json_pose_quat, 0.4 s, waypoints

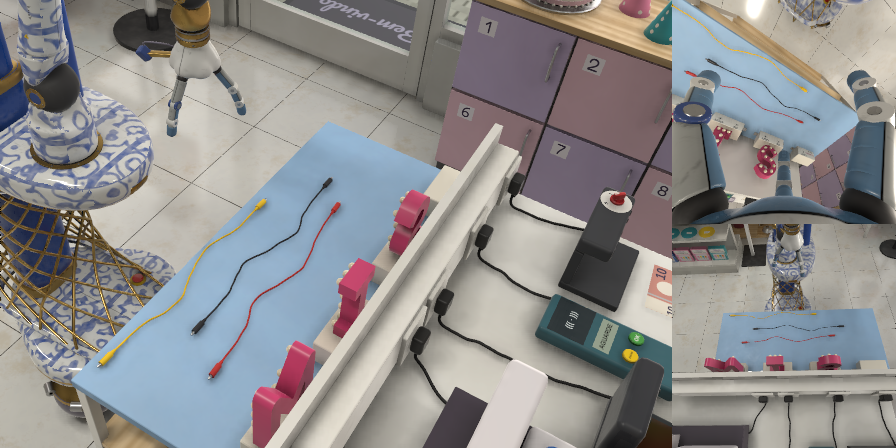R 430 20 351, 0 0 -100, 0 100 0, 142, tips 0 -82 147, 71 41 147, -71 41 147. Base. Camera 1136 -868 1225, -28 63 -72, 88 48 8
{"arm": {"position": [0.430, 0.020, 0.351], "rotation": [0.000, 0.000, 1.000, 0.000], "gripper": 0.142, "thumb": [0.000, -0.082, 0.147], "index": [0.071, 0.041, 0.147], "middle": [-0.071, 0.041, 0.147]}, "base": [0.000, 0.000, 0.000]}

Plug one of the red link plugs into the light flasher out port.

{"arm": {"position": [0.430, 0.021, 0.351]}, "base": [0.069, 0.040, -0.020]}
